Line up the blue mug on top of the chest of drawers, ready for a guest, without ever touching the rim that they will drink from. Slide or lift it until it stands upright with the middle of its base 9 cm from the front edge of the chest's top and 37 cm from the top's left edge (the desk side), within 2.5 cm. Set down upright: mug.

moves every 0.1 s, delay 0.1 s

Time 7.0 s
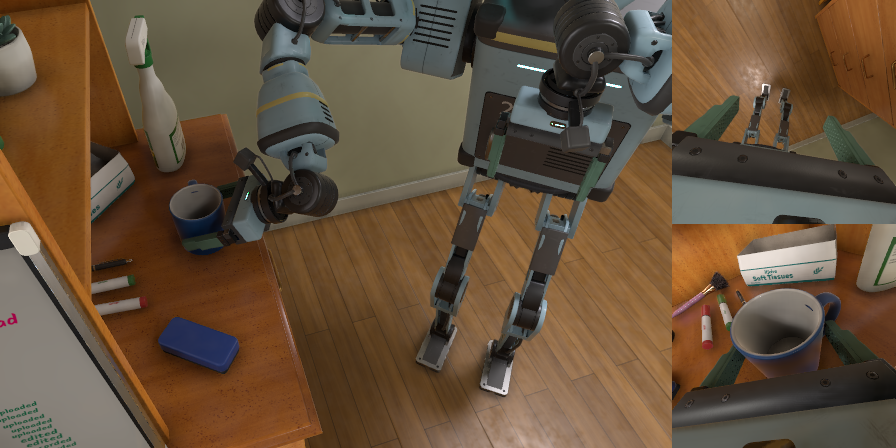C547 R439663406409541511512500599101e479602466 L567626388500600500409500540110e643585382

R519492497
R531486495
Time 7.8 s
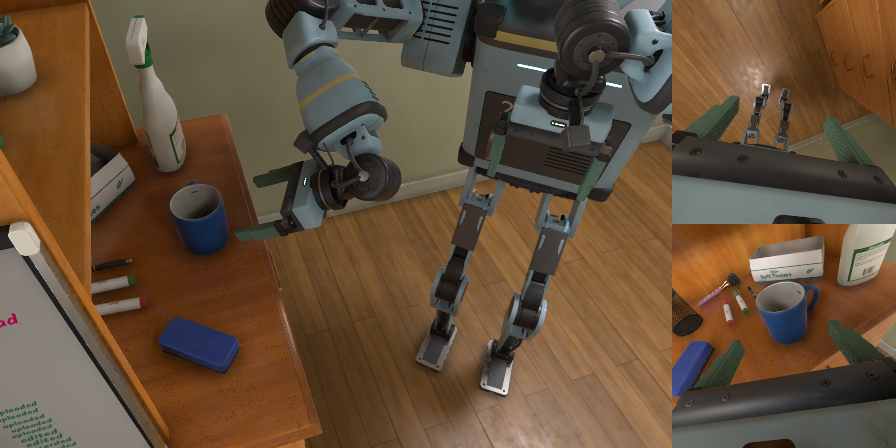C547 R465651403409540511512500599110e485594459 L567625388500600500409500540110e643585382

Re499502500
hold
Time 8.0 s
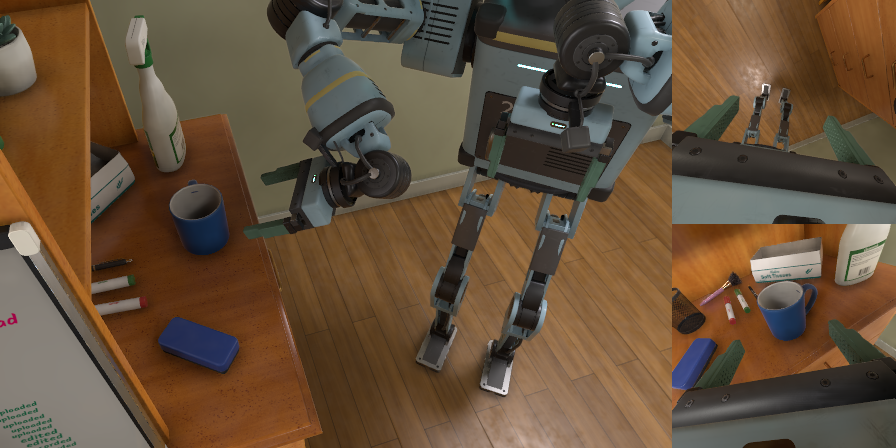C547 R467651403409540511512499599110e485595459 L567626388500600500408500540110e643585382

hold
R500500500
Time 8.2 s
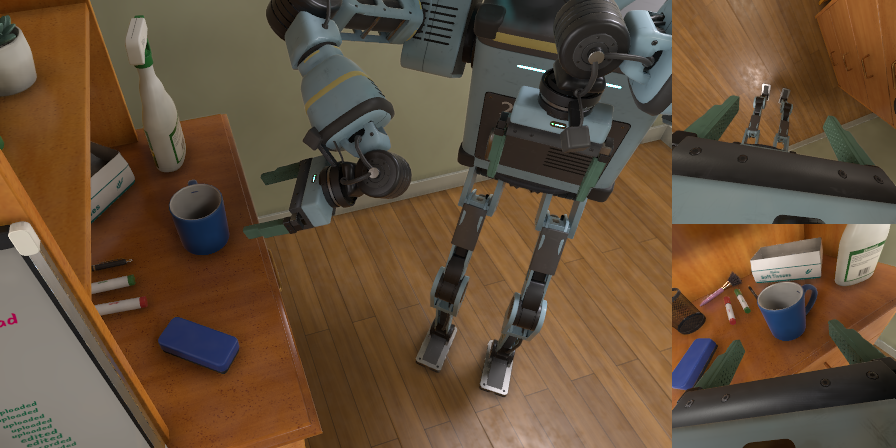C547 R466651403409541511512499599110e485595459 L567626388500600500408500540110e643585382

hold
hold
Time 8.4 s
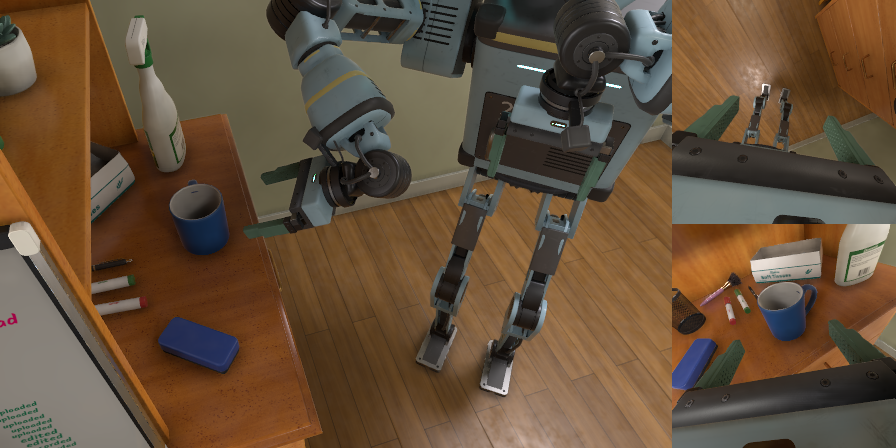C547 R466651403409540511512499599110e485595459 L567626388500600500408500540110e643585382

hold
hold
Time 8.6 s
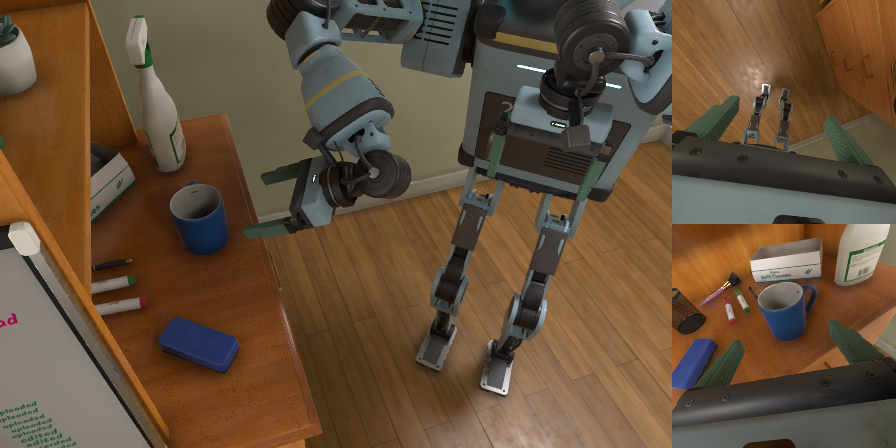C547 R466651403409541511512499599110e485595459 L567626388500600500408500540110e643585382

hold
hold
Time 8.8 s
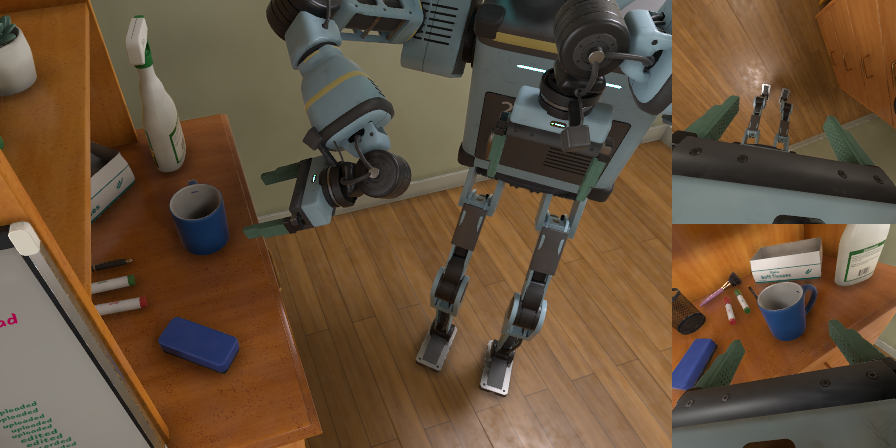C547 R466651403409541511512499599110e485595459 L567626388500600500408500540110e643585382

done
